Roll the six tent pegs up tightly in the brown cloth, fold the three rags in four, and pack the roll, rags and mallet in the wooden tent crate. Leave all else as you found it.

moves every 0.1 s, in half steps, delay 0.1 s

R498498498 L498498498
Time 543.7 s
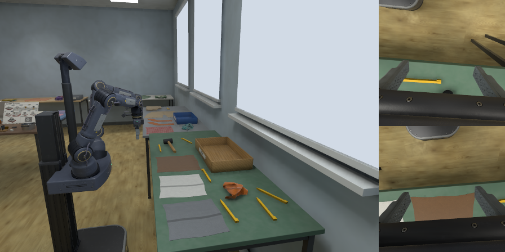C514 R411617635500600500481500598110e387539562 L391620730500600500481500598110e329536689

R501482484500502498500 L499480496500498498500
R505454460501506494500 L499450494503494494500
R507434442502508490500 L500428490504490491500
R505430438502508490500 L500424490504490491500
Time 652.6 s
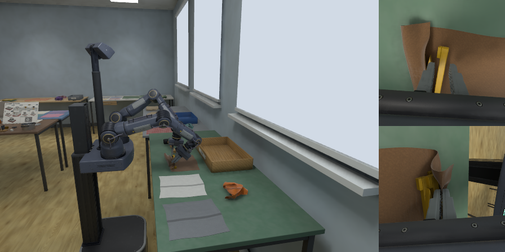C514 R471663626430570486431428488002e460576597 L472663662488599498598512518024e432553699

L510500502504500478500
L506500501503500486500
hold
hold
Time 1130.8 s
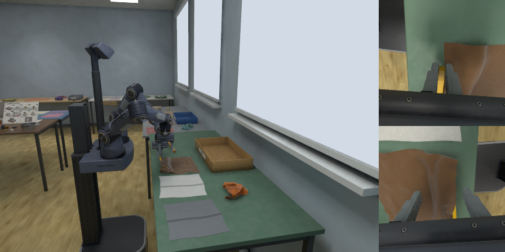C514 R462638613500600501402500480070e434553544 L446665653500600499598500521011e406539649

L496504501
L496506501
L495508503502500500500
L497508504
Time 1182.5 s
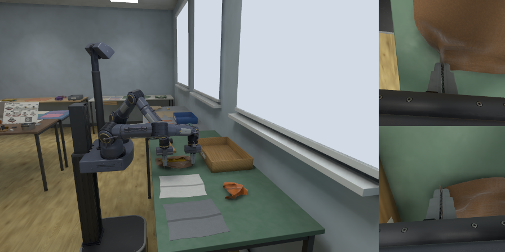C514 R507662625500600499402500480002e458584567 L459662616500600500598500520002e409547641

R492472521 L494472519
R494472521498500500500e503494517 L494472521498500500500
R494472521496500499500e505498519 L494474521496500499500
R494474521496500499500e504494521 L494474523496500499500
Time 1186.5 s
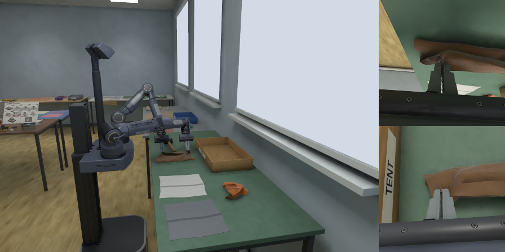C514 R498656671513579440402501480002e442598645 L450656662512579440598500520002e414544728

hold
hold
hold
R496502501499496496500 L496502501494500499500
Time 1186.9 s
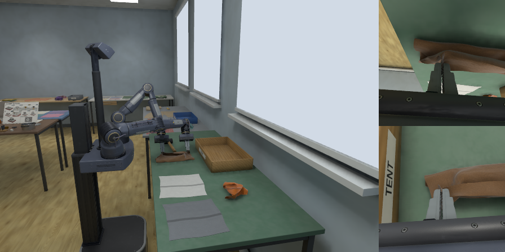C514 R498656671513579440402501480002e443597644 L450656661512580441598500520002e414544727

R495506503498490489500 L495506505486500497500
R497506506496486487500 L495508507482500497500
R497506506496486487500 L497508508482500497500
R497506508496486487500 L497508508485500495500
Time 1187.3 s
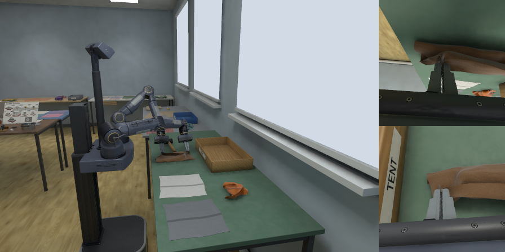C514 R498658672523577440404507473002e445594642 L449658663513573433598500520002e413550736

R497506508496486487500 L497508508485500495500
R497508508496488489500 L497508506484500497500e493542539
R497510506494492489500 L497510504484500497500e494542533
R497512504494494491500 L497512504486500497500
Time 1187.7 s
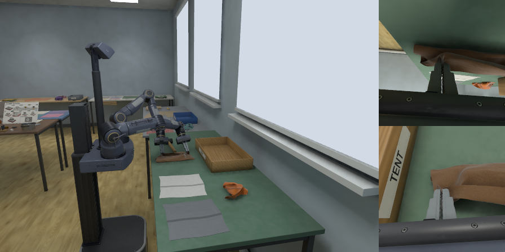C514 R497660674535572440408514464002e445592641 L449660665515565425598500519002e411559746

R495512503494494491500 L497512504486500497500
R498510502494494491500 L497510504487500496500
R498510502494494491500 L497508504487498496500
R498506502
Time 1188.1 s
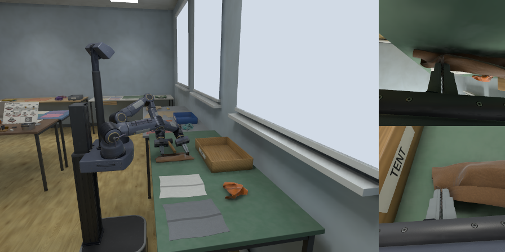C514 R497662675542566438411518459002e443595644 L449662666516556419598500520002e409568752

hold
L498500498
hold
hold
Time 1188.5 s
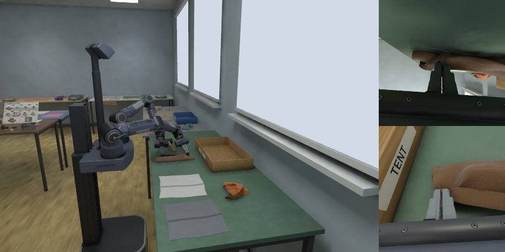C514 R497663675544565438411519458002e443596645 L449663666517554418598500520002e407572755

hold
L498498498
R498500500 L498498500
R498502502 L498502502500502500500
R495502503 L497504504
R497502504 L497504504
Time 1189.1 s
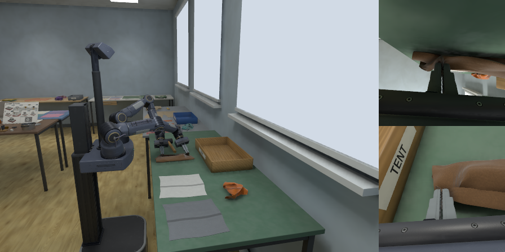C514 R497663676544565438411519458002e442596645 L449663667517554418598499520002e407572755

R497502504 L497502504
hold
hold
hold
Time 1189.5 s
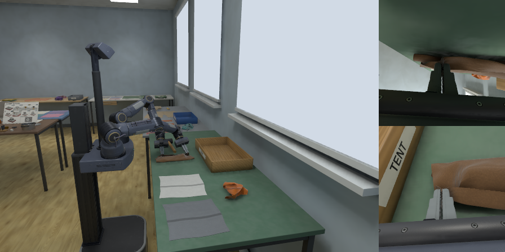C514 R497664677544565438411519458002e441598647 L448664668517554417598500520002e407572755

hold
R500498498500500500510 L496500499500500500510
R502498500500500500522 L494500499500500500522
R502498500 L490498498
R502498500500500500526 L490498498500500500526
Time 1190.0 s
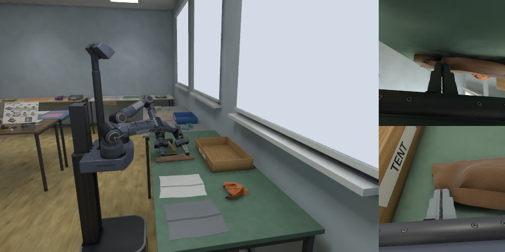C514 R497664677544565438411519458002e441598647 L448664668517554417598500520002e407572755

R502498502 L494498501
R499498504502500500500 L497498506
R497494508506500501500 L496498509
R496492513512500500500 L496498513
